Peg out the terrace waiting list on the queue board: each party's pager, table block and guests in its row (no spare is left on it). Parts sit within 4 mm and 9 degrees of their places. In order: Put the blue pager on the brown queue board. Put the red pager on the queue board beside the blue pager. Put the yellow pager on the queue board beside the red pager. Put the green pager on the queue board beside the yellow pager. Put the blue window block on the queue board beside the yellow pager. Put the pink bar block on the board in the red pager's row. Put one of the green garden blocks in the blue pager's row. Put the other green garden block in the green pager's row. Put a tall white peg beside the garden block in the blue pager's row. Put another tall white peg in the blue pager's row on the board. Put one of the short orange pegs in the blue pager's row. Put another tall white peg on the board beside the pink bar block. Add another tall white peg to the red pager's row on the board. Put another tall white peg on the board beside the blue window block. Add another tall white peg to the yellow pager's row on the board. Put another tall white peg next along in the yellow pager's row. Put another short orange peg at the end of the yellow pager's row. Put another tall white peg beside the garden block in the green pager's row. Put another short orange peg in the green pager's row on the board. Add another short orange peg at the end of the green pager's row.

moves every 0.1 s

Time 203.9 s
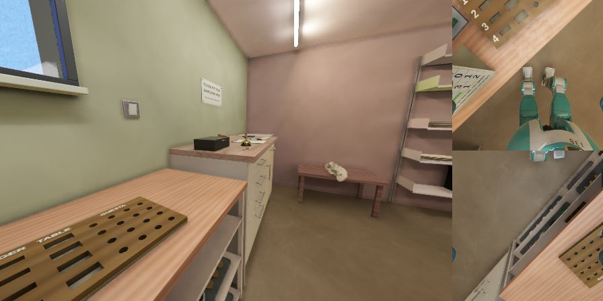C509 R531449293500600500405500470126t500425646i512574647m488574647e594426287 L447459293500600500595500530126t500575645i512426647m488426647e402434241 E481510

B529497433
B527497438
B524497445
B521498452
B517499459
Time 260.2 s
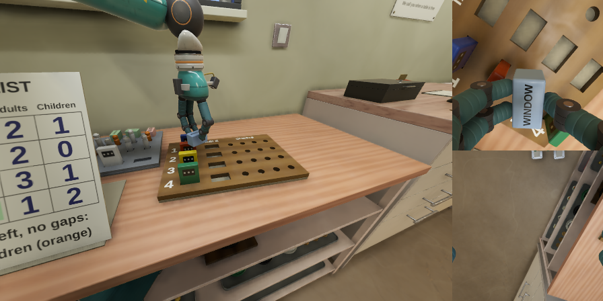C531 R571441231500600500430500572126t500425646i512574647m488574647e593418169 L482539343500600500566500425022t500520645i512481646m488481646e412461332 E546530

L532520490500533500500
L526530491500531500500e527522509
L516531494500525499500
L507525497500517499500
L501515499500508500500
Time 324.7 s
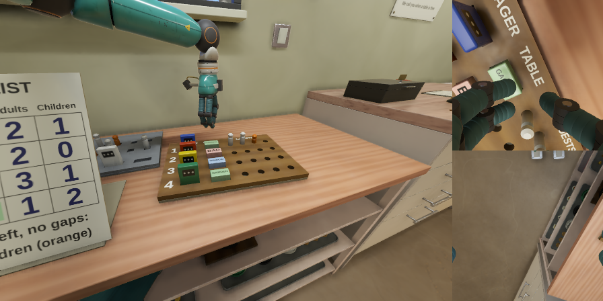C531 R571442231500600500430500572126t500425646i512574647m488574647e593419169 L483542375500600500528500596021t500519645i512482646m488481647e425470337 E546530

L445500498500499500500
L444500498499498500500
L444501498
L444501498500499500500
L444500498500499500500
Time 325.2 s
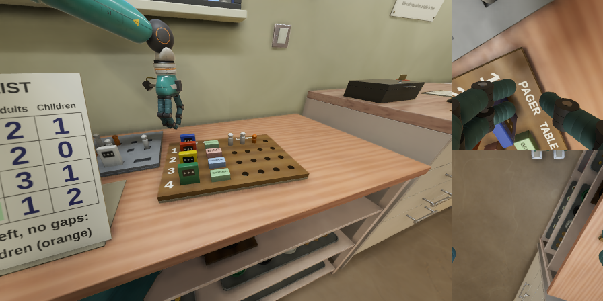C531 R571442231500600500430500572126t500425646i512574647m488574647e593419169 L453543374500600500526500597021t500519645i512482646m488481647e404460328 E546530

L445500498500499500500
L445501498500498500500
L444501497
L444500498
L443500498500499501500
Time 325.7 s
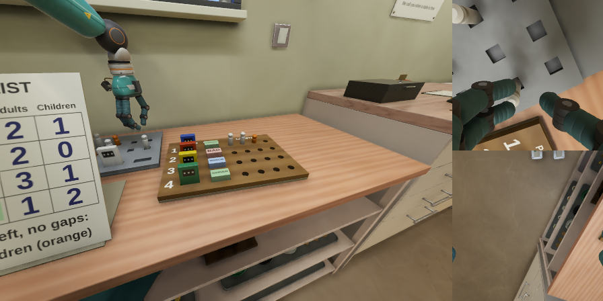C531 R571442231500600500430500572126t500425646i512574647m488574647e593419169 L423543373500600500524500597021t500519645i512482646m488481647e394447318 E546530

L444501498
L444501498500499500500
L445500498500499500500
L445500498
L455503498
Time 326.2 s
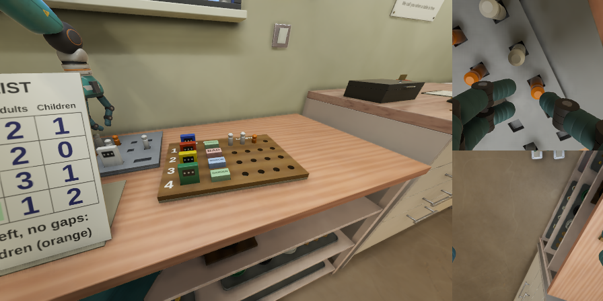C531 R571442231500600500430500572126t500425646i512574647m488574647e593419169 L393543372500600500522500598021t500519645i512482646m488481647e391440313 E546530

L470507498
L485508499500499501500
L495505500
L499502500500500500500
hold
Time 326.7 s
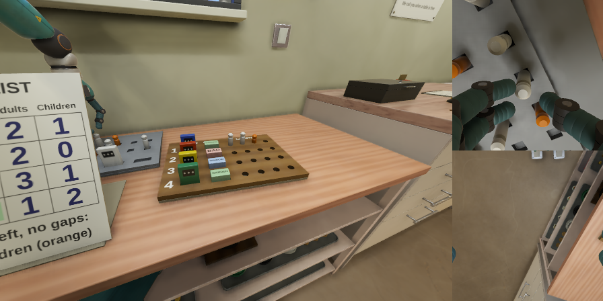C531 R571442231500600500430500572126t500425646i512574647m488574647e593419169 L387546372500600500522500598021t500519645i512482646m488481647e391442314 E546530

hold
hold
hold
L502507499
L502515499
L501521499
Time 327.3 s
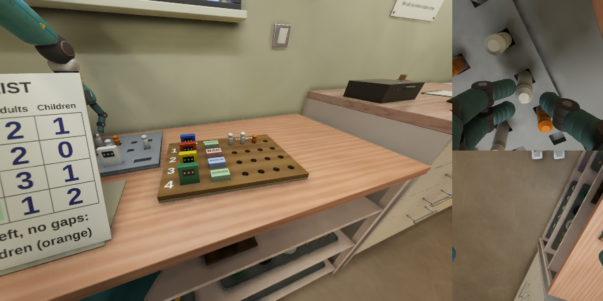C531 R571442231500600500430500572126t500425646i512574647m488574647e593419170 L388549371500600500522500598021t500519645i512482646m488481647e391443315 E546530

L500521500
L500517500
L500510500
L500504500
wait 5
L500500499
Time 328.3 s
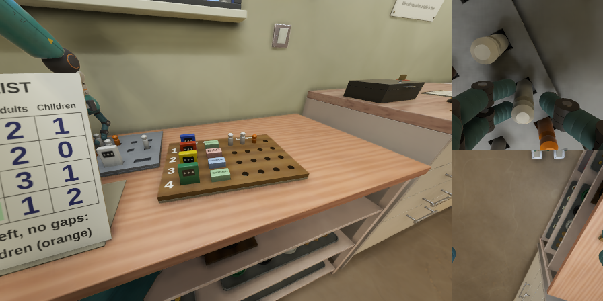C531 R571442231500600500430500572126t500425646i512574647m488574647e593419169 L388556371500600500522500598021t500519645i512482646m488481647e391448317 E546530

hold
hold
hold
Lt500496500i500504500m500505500
hold
Lt500496500m500505500
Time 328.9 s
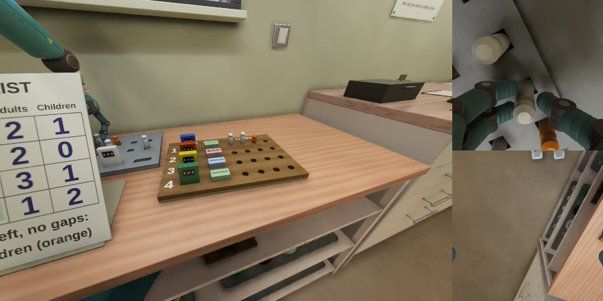C531 R571442231500600500430500572126t500425646i512574647m488574647e593419169 L388556371500600500522500598014t500516645i512485646m488485647e391448317 E546530

Lt500496500i500504500m500505500
Lt500496500i500504500
Lt500499500
Lt500497499i500501500m500503499
Lt500494497i500503498m500505497
Lt500490495i500506497m500507496
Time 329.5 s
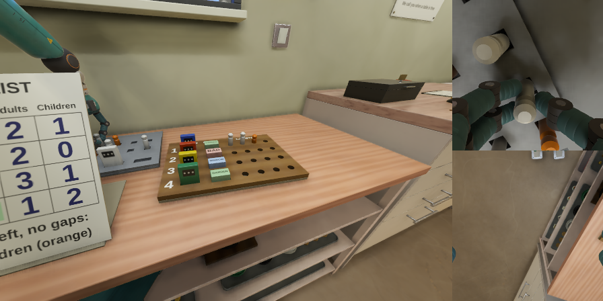C531 R571442231500600500430500572126t500425646i512574647m488574647e593419169 L388556371500600500522500598009t500514645i512487646m488488647e391448317 E546530

Lt500491496m500507497
L500495501t500491497i500507498m500507498
L500485501t500491497m500508498
L508474505
L521467513m500508497
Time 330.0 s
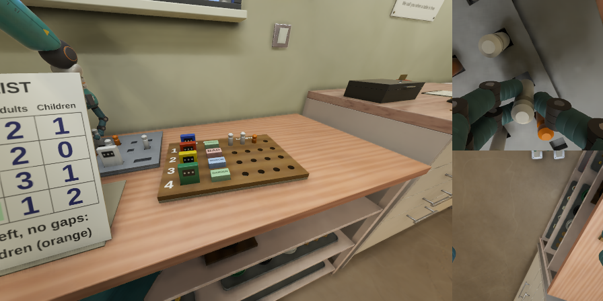C531 R571442231500600500430500572126t500425646i512574647m488574647e593419169 L389550372500600500522500598007t500512645i512488646m488489646e391444315 E546530

L534470519500501500500
L543479523
L549489524500501500500
L552495522
L553498518500501500500e514521519
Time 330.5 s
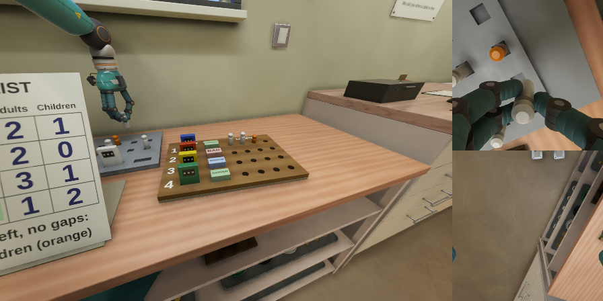C531 R571442231500600500430500572126t500425646i512574647m488574647e593419169 L412540383500600500523500597007t500512645i512488646m488489646e394449319 E546530

L554499516
L556499512500502499500
L556501507
L556500503500501500500
L557500499501501500500
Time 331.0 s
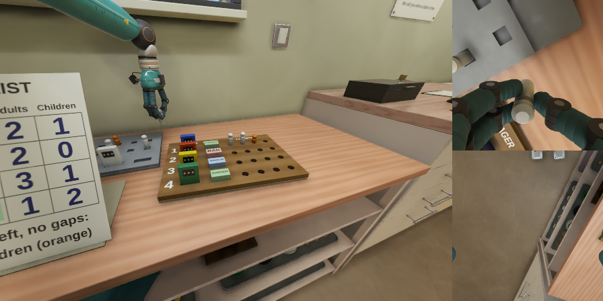C531 R571442231500600500430500572126t500425646i512574647m488574647e593418169 L442540389500600499525500597007t500512645i512488646m488489646e405459329 E546530

L557500494501502500500
L555500489500502500500
L554500485
L553500481500501500500
L551500477500502499500
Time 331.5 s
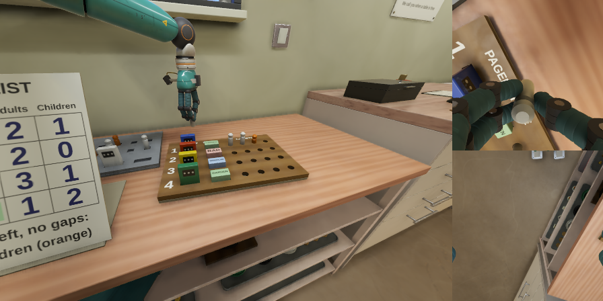C531 R571442231500600500430500572126t500425646i512574647m488574647e593418169 L472540382500600500528500596007t500512645i512488646m488489646e418465334 E546530

L549500474
L548501471500501500500
L546503468499501500500
L543509467499501500500e525507505
L539517467
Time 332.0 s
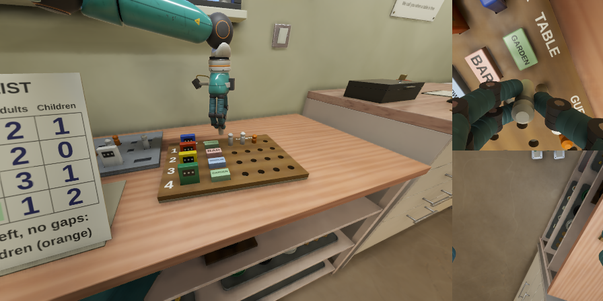C531 R571442231500600500430500572126t500425646i512574647m488574647e593418169 L497542366500600500530500595007t500512645i512488646m488489646e431469338 E546530

L530522474500501500500
L516523485
L506518493
L501509498
hold
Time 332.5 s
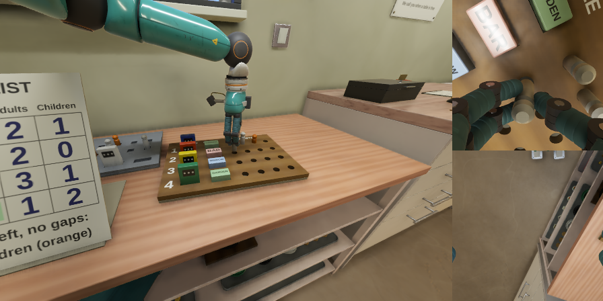C531 R571442231500600500430500572126t500425646i512574647m488574647e593418169 L506551358500600500531500595007t500512645i512488646m488489646e437475338 E546530

hold
hold
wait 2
L500502499
L500504499
L500505499
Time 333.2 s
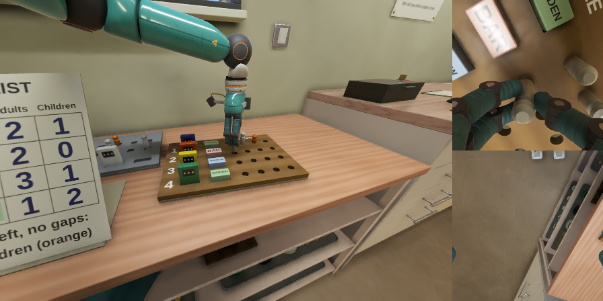C531 R571442231500600500430500572126t500425646i512574647m488574647e593418169 L506552358500600500531500595007t500512645i512488646m488489646e437475338 E546530

L500505500
L500506500
L500506500
L500505500
L500505500
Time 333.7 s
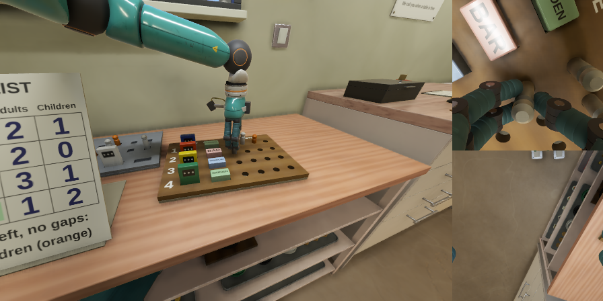C531 R571442231500600500430500572126t500425646i512574647m488574647e593418169 L506555358500600500531500595007t500512645i512488646m488489646e438477338 E546530

L500506500i500508497
L500505500
L500503500
hold
hold
Lt500495498i500504498m500504498
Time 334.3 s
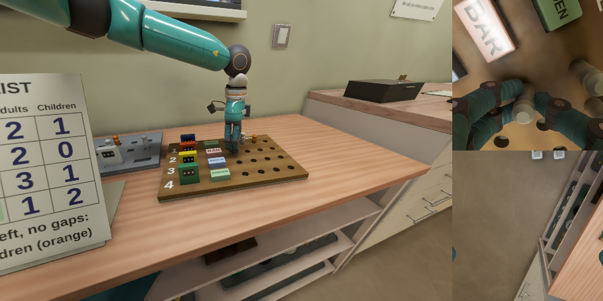C531 R571442231500600500430500572126t500425646i512574647m488574647e593418169 L506557358500600500531500595007t500512645i512488646m488489646e438478338 E546530

Lt500499500i500500501m500500501
Lt500502500i500498500m500498500
Lt500503500i500497500m500497500
Lt500504500i500496500m500496500
Lt500504500i500496500m500496500
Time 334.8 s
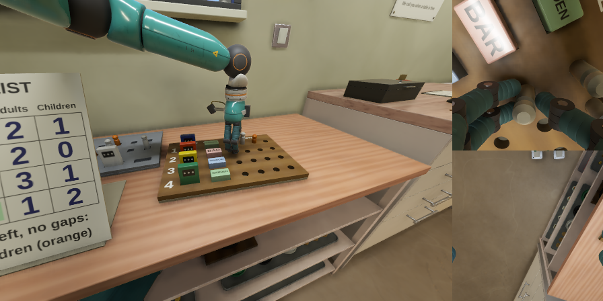C531 R571442231500600500430500572126t500425646i512574647m488574647e593418169 L506557358500600500531500595013t500516645i512485646m488486646e438478338 E546530

Lm500496500
Li500498500m500497500
Lt500501500
Li500499500
L500495500
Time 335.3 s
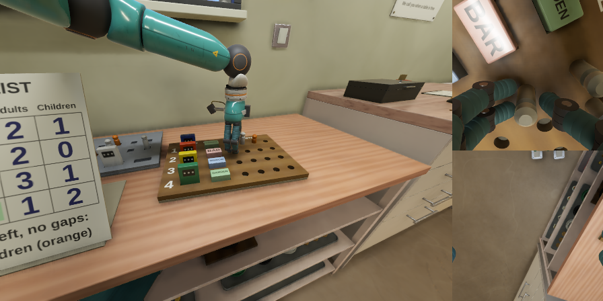C531 R571442231500600500430500572126t500425646i512574647m488574647e593418169 L506557358500600500531500595020t500519645i512482646m488482647e438478338 E546530

L500486500t500501500
L495476501
L486469502
L472472504500501500500
L459484506500502500500
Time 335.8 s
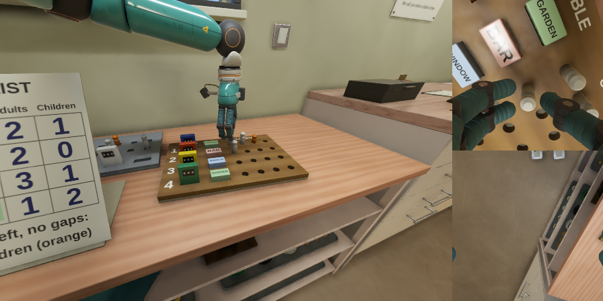C531 R571442231500600500430500572126t500425646i512574647m488574647e593418169 L500545359500600500532500595021t500520645i512482646m488482647e430470338 E546530

L450494506499503500500
L448499507499504500500
L448500507500504500500
L448500507500504500500
L448500507500504500500
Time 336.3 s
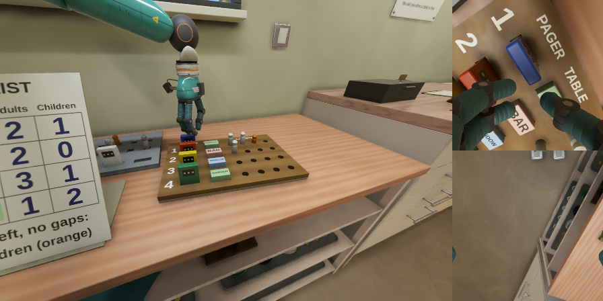C531 R571442231500600500430500572126t500425646i512574647m488574647e593418169 L472543363500600500538500593021t500520645i512482646m488482647e409461331 E546530

L448500507500503500500
L447500506500503501500
L447500506500504501500
L448501507500504500500
L450501507500503500500
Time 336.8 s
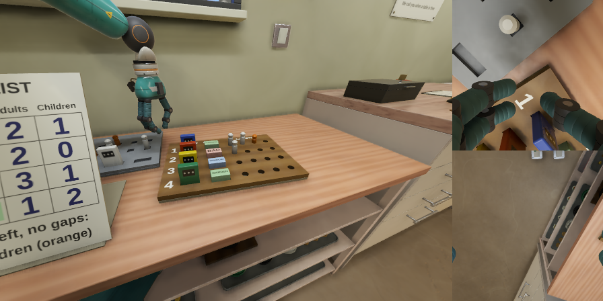C531 R571442231500600500430500572126t500425646i512574647m488574647e593418169 L444543366500600500544500590021t500520645i512482646m488482647e397450321 E546530

L458503505500502500500
L471507504
L484508502
L494504501
hold
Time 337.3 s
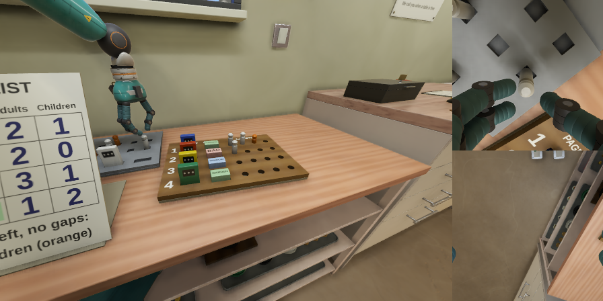C531 R571442231500600500430500572126t500425646i512574647m488574647e593418169 L430545368501600500546500589021t500520645i512482646m488482647e394446318 E546530

hold
hold
L501508500
L501516500
L500521500
L500521501
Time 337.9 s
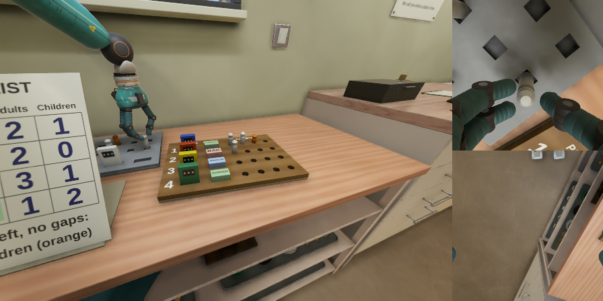C531 R571442231500600500430500572126t500425646i512574647m488574647e593418169 L430551368500600500546500589021t500520645i512482646m488482647e395449320 E546530

L500517500
L500510500
L500505500
hold
hold
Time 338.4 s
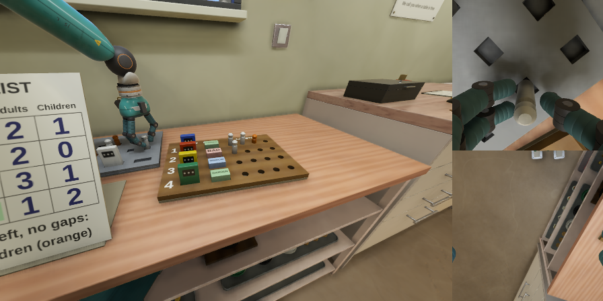C531 R571442231500600500430500572126t500425646i512574647m488574647e593418169 L430556368500600500546500589021t500520645i512482646m488482647e396453321 E546530

hold
Lt500496500i500504500m500505500
hold
Lt500496500i500504500m500505500
Lt500496500i500505500m500505500
Lt500496500
Lt500499499i500501499m500502499
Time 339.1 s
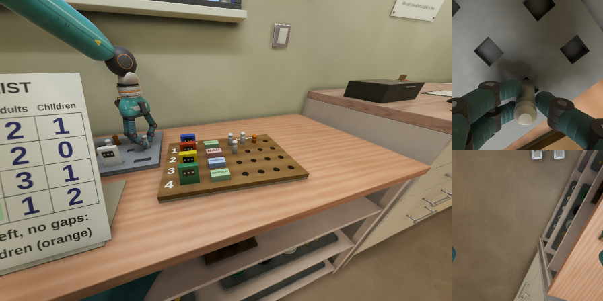C531 R571442231500600500430500572126t500425646i512574647m488574647e593418169 L430556368500600500546500589010t500515646i512488647m488487647e395452321 E546530

Lt500496498i500502499m500504498
Lt500492497i500505498m500507497
L500495500t500491497i500505498m500507497
L500486500t500491497i500506498m500508497
L505474500t500493497i500505498
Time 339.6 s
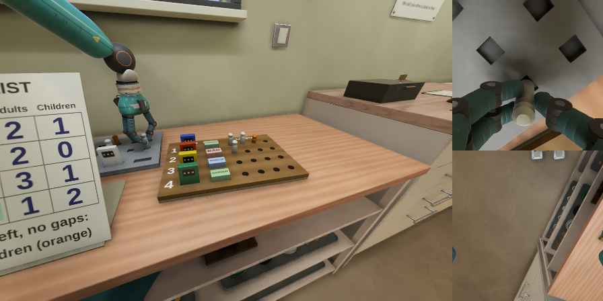C531 R571442231500600500430500572126t500425646i512574647m488574647e593418169 L430554368500600500546500589007t500513645i512489646m488488646e395451320 E546530

L513464499t500494498
L523461498500499500500
L535466498500498500500m500507498
L543474497500498500500
L548481496499498500500
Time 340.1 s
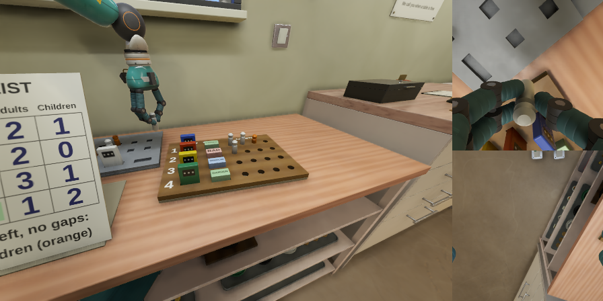C531 R571442231500600500430500572126t500425646i512574647m488574647e593418169 L444536367500600500544500590008t500513645i512489646m488488647e396447320 E546530

L551487496499497500500e520515519
Re501501501 L552492496500497500500e523518519
L553494496500498500500e526520520
L551498495499497500500e530521520
L552499496500497500500e534519519
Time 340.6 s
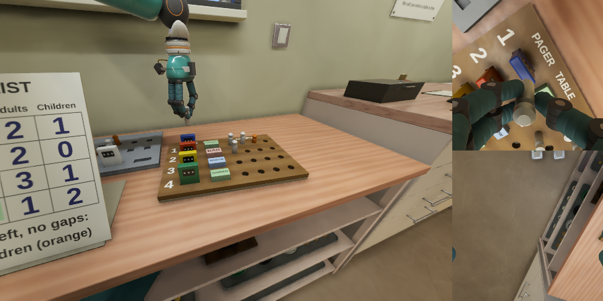C531 R571442231500600500430500572126t500425646i512574647m488574647e594419170 L472531365500600499539501592008t500513645i512489646m488488647e409457330 E546530

L552501496500497500500
L552504495500497500500
L552507495500497499500
L550512495
L549517496501498500500
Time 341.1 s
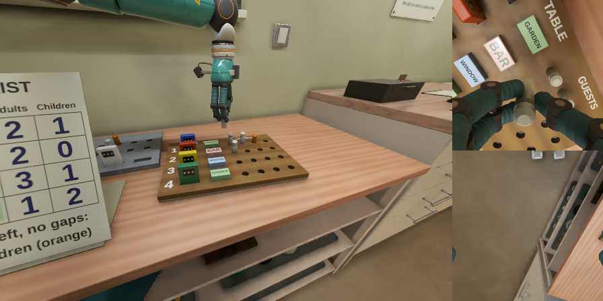C531 R571441231500600500430500572126t500425646i512574647m488574647e593419170 L500534362500600499534500594008t500513645i512489646m488488647e431467338 E546530

L543524496501498500500
L535532497500498500500
L524533498t500492497m500508497
L512527499t500493497i500504499m500507497
L503517500501499499500
